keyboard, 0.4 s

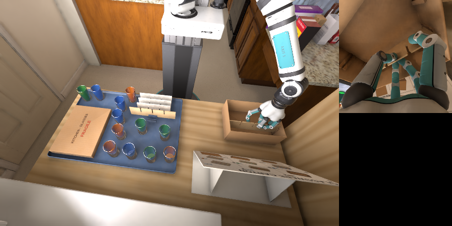R 472 669 391, -3 100 -8, -14 -8 -99, 4, tips 0 -6 145, 55 -18 147, 7 9 145, -7 10 145, -54 -18 147. Base. Camera 1552, 1 83 56, 100 -2 0

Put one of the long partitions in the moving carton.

> f16 w1 x4
